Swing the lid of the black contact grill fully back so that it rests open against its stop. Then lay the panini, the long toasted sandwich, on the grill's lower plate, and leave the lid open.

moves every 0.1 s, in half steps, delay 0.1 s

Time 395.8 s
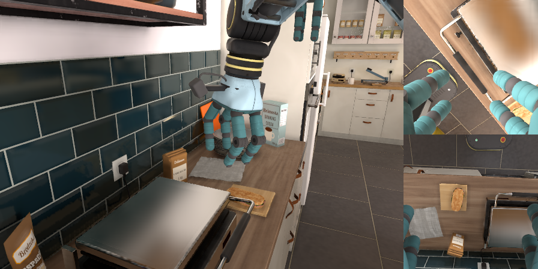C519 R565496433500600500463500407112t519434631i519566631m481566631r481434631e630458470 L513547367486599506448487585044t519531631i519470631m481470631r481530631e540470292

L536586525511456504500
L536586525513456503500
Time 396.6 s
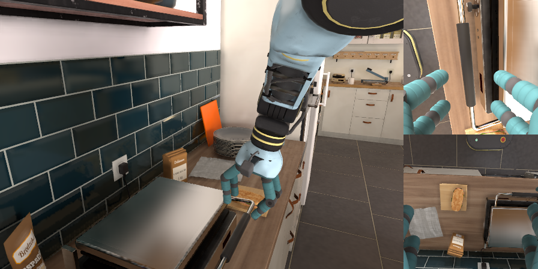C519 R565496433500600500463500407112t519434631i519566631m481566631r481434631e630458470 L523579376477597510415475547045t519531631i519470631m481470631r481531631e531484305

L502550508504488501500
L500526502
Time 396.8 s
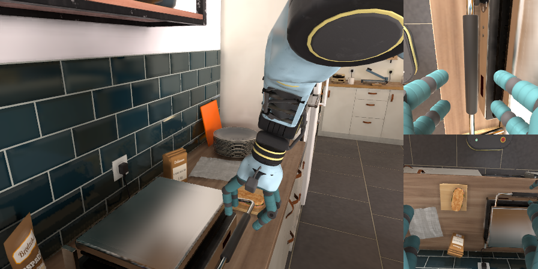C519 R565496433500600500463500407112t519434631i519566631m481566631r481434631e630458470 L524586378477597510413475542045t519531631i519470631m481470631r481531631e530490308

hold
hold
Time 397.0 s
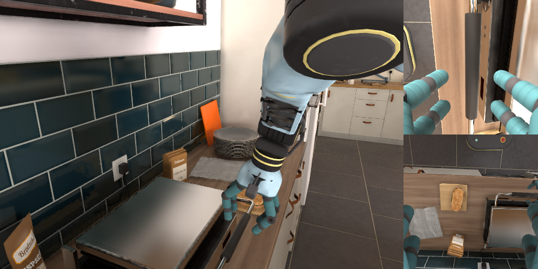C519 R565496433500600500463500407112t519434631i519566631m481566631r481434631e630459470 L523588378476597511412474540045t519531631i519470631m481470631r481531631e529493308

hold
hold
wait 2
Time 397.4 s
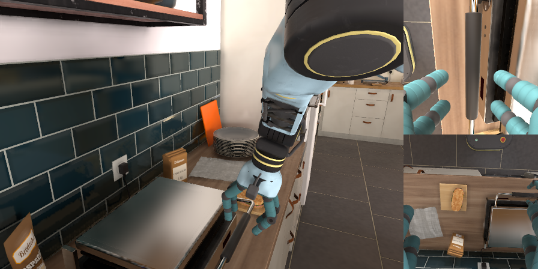C519 R565496433500600500463500407112t519434631i519566631m481566631r481434631e630459470 L523588378476597511412474540045t519531631i519470631m481470631r481531631e529493308

L502498498
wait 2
L502500498
L498514498
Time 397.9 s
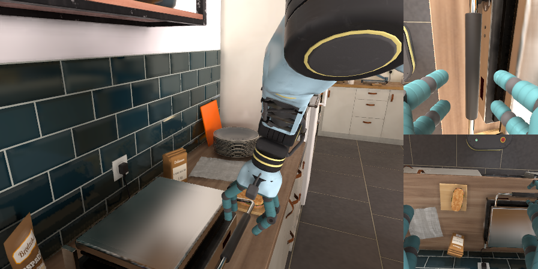C519 R565496433500600500463500407112t519434631i519566631m481566631r481434631e630459470 L523588378476597511412474540045t519531631i519470631m481470631r481531631e529493308

L492532502
L487552505
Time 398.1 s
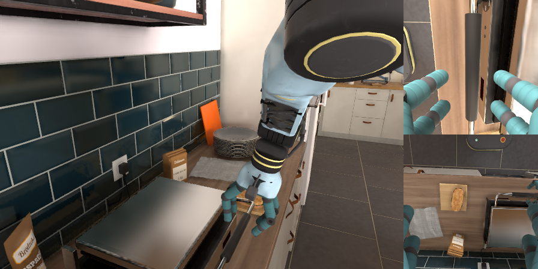C519 R565496433500600500463500407112t519434631i519566631m481566631r481434631e630459470 L523589378476597511412474540045t519531631i519470631m481470631r481531631e529493308

L483566508e494562511
L481572506
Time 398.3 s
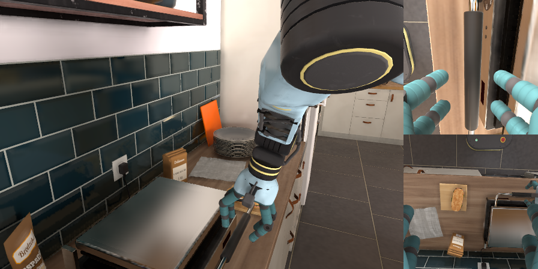C519 R565496433500600500463500407112t519434631i519566631m481566631r481434631e630459470 L522594379477597511412474540045t519531631i519470631m481470631r481531631e529496310

L483572506t500494500i500507500m500507500r500494500
L486560503t500488500i500513500m500513500r500488500
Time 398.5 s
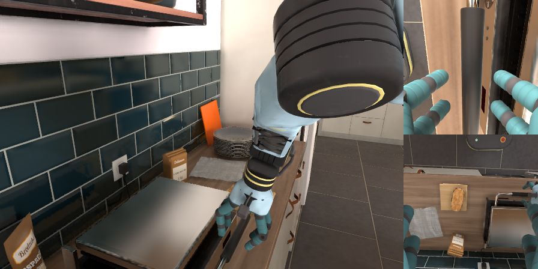C519 R565496433500600500463500407112t519434631i519566631m481566631r481434631e630458471 L520600380477597510412475540045t519531631i519470631m481470631r481530631e529502311

L493544504t500488500i500513500m500513500r500487500
L496526501t500496499i500503499m500503499r500497499
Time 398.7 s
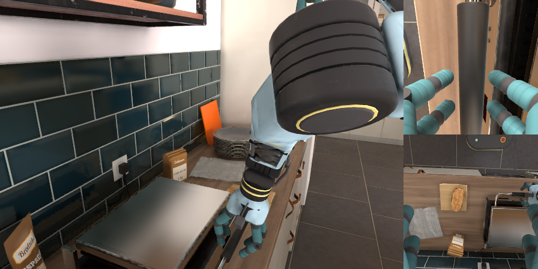C519 R565496433500600500463500407112t519434631i519566631m481566631r481434631e630458471 L518606380477597510412474540029t519523631i519477632m481477632r481523631e529506312

L498508500t500493498i500512496m500512496r500488496
L500490500t500496500i500504500m500504500r500495500
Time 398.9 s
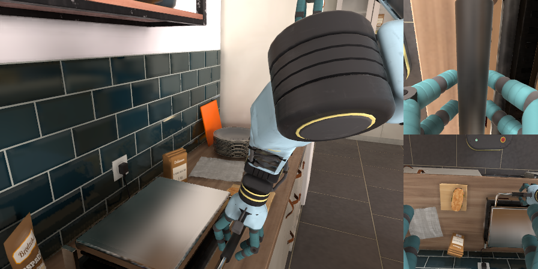C519 R565496433500600500463500407112t519434631i519566631m481566631r481434631e630458471 L518608380476597511412474540023t519520631i519481631m481481631r481520631e529508313

L500474500t500493498i500512496m500512496r500488496
L498458500500502502500t500486494i500522490m500522490r500478490
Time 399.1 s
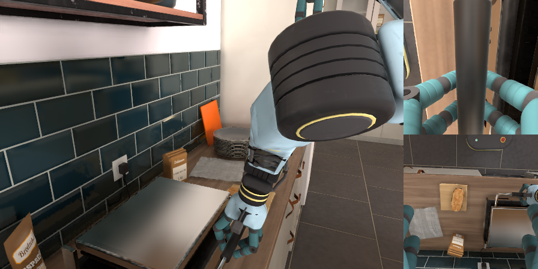C519 R565496433500600500463500407112t519434631i519566631m481566631r481434631e630458471 L518607380476597511412474540013t519516630i519486630m481486630r481514630e529508313

L494446501503502503500t500498499i500503499m500503499r500497499
L487426505504500507500t500495499i500508497m500508497r500492497
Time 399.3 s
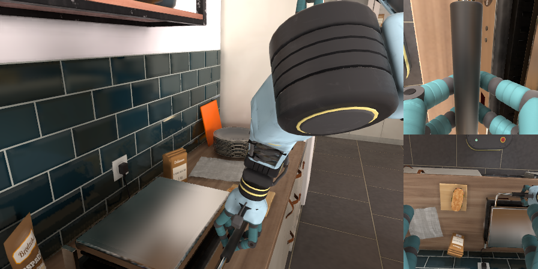C519 R565496433500600500463500407112t519434631i519566631m481566631r481434631e630458471 L518604380476597511412474541000t519508627i519493627m481493627r481505626e529506312

L479402508504500511500t500507505i500491504m500491504r500510505e500444482
L470386513507500513500t500506503i500493502m500493502e503434483
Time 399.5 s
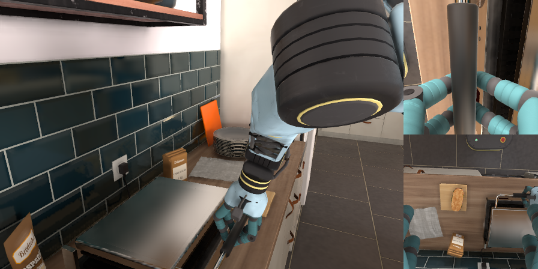C519 R565496433500600500463500407112t519434631i519566631m481566631r481434631e630458471 L517598381474596512413471540004t519509628i519489630m481489630r481504626e529504311

L461382517507500515500r500510504e505436485
L455382520508500517500
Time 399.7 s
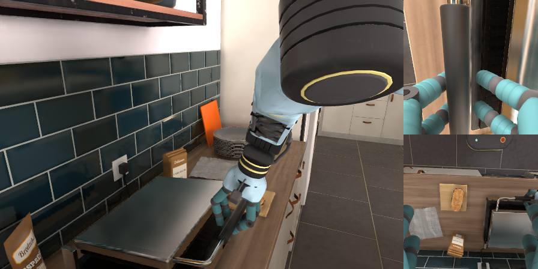C519 R566496433500600500463500407112t519434631i519566631m481566631r481434631e630458470 L514589382470594514414467540020t519514631i519478633m481478633r481512630e529499309

L448384523508500519500i500507498m500507498
L440390527508500519500i500512498m500512498
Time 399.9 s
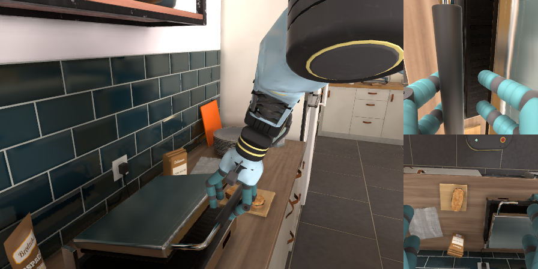C519 R566495433500600500463500407112t519434631i519566631m481566631r481434631e630458470 L511580383465592516416462539026t519515631i519473633m481473633r481514631e529494307

L431396531508500521500i500516497m500516497
L422402535510498520500i500519496m500519496
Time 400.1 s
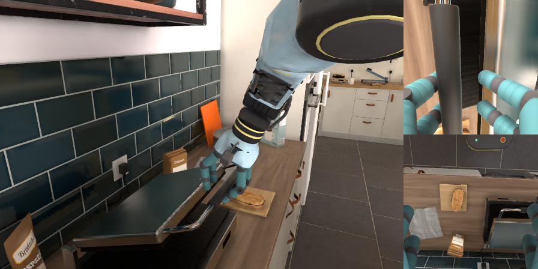C519 R566495433500600500463500407112t519434631i519566631m481566631r481434631e630458470 L507570385460590519419456538027t519515631i519472633m481472633r481515631e530490306

L416406538511498522500i500520496m500519496
L416410538511500522500i500516496m500516496e507472513
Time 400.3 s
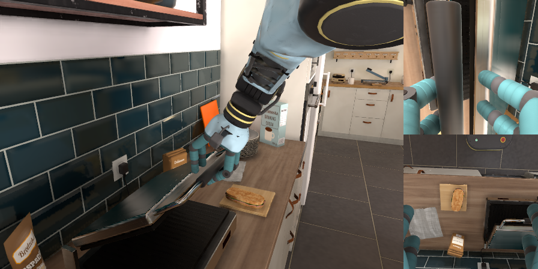C519 R566496433500600500463500407112t519434631i519566631m481566631r481434631e630458470 L500562388455587521421450536018t519515631i519481632m481481632r481515631e530487306

L420412535511500524500i500512496m500512496e507472515
L420416535512500526500i500508497m500508497
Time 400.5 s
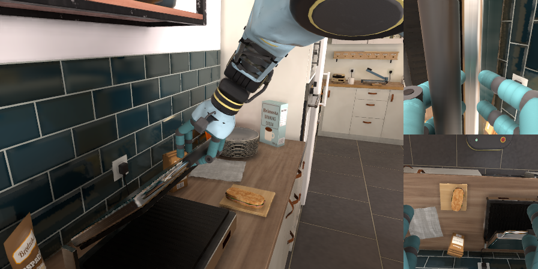C519 R565496433500600500463500407112t519434631i519566631m481566631r481434631e630458470 L493555392450583523425444535010t519515631i519489630m481489630r481515631e531485307

L418422538512500526500i500505498
L411430541512500526500i500502499m500502499
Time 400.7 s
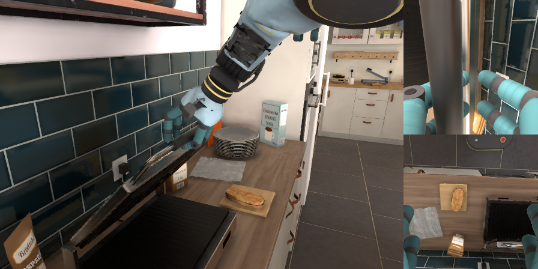C519 R566496433500600500463500407112t519434631i519566631m481566631r481434631e630458471 L486548395443578526429438533007t519515631i519492629m481492629r481515631e531483308

L407438542512500526500i500500501m500500501
L405444543512500528500i500499501m500499501
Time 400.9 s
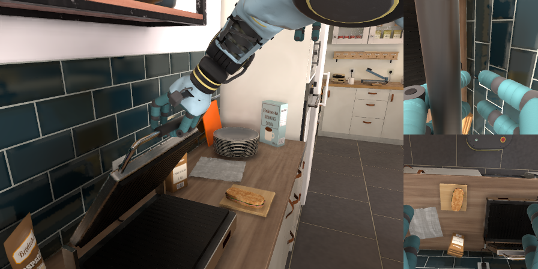C519 R566495433500600500463500407112t519434631i519566631m481566631r481434631e630458471 L478542399438573529434432531007t519515631i519492629m481492629r481515631e531483311

L405450543514500528500i500498501m500497501
L403458543514500528500i500497501m500497501e501520555
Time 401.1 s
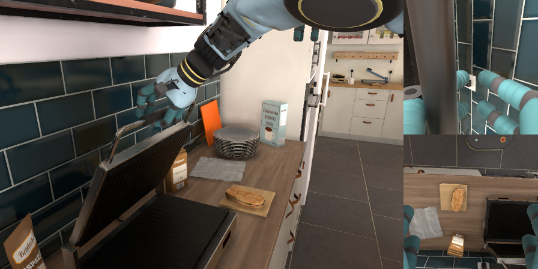C519 R565496433500600500463500407112t519434631i519566631m481566631r481434631e630458470 L469537403432567531440425528008t519515631i519491630m481491630r481515631e531483314

L403466543514500528500i500497501m500496501e503526563
L410474539511500524500i500497501m500497501
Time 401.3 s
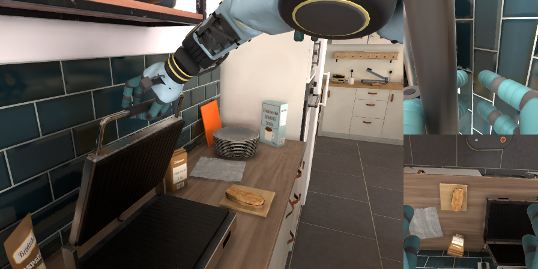C519 R566496433500600500463500407112t519434631i519566631m481566631r481434631e630458470 L461534407427560534446420525010t519515631i519489630m481489630r481515631e531485318

L422480535508500519500i500497500m500497501
L440486527i500497500
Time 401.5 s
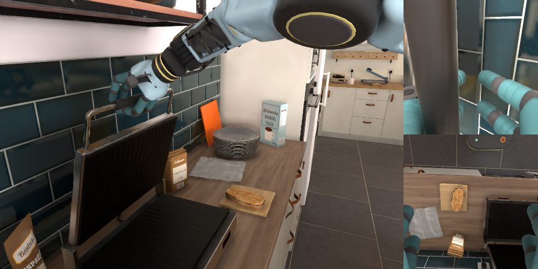C519 R565496433500600500463500407112t519434631i519566631m481566631r481434631e630458470 L453532410423554535451416523012t519515631i519487631m481487631r481515631e532487324

L457492519m500498501
L468496513503500503500
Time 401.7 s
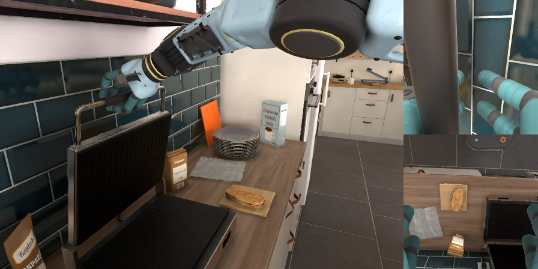C519 R565496433500600500463500407112t519434631i519566631m481566631r481434631e630458470 L447530413422551536454414522014t519515631i519485631m481485631r481515631e533490329

L475498509
L483496506i500500501
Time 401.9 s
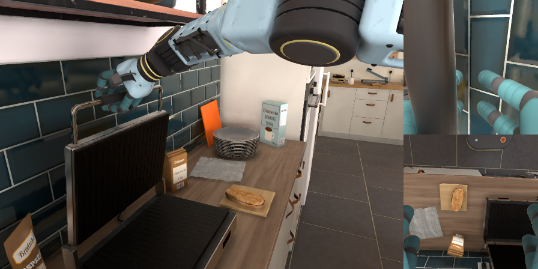C519 R566496433500600500463500407112t519434631i519566631m481566631r481434631e630458470 L445530414422551536454414521015t519515631i519484631m481483632r481515631e533492332

hold
Li500502500m500503499
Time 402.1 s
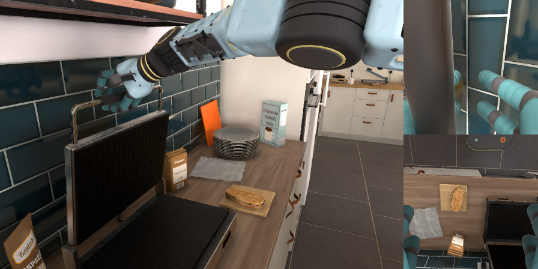C519 R567495432500600500463500407112t519434631i519566631m481566631r481434631e630458470 L445530414421549537455413521017t519515631i519482631m481481632r481515631e534494334

L484500503i500504500m500504499
Li500505499m500505499
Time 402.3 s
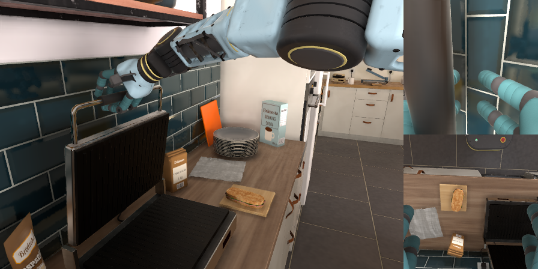C519 R567495432500600500463500407112t519434631i519566631m481566631r481434631e630458470 L445530414421549537456413520018t519515631i519481632m481481632r481515631e534494334

R493502504 L493506504500500500500t500501500r500501500
L495506503m500505499
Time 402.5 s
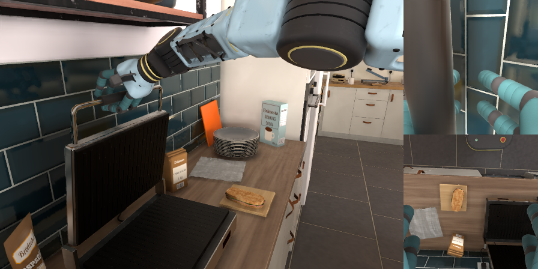C519 R567495432500600500463500407112t519434631i519566631m481566631r481434631e630458470 L445530414421548537456412520018t519515631i519481632m481482632r481515631e534494334

Li500505499
Li500504499m500504499
